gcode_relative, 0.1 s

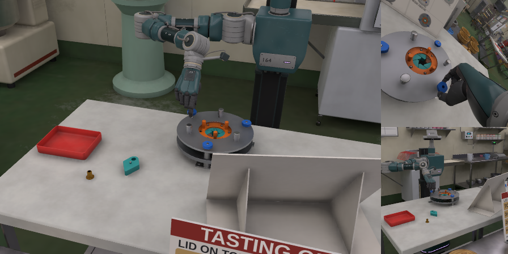R 429 -235 98, -1 -1 -100, 100 3 -1, 13, tips 15 28 124, 16 68 126, 7 43 66, -10 40 58, -21 40 53. Base. Camera 1511 37 718, -83 -21 -52, -26 97 2

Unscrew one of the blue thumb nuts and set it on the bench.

G91 G1 X-0.2 Y0.3 Z3.3 A0.0 B0.0 C0.0 S0.0
M100 (thumb) -0.1 -1.0 -0.9
M100 (middle) 0.0 0.0 -1.5
M100 (little) -0.2 0.5 -1.2
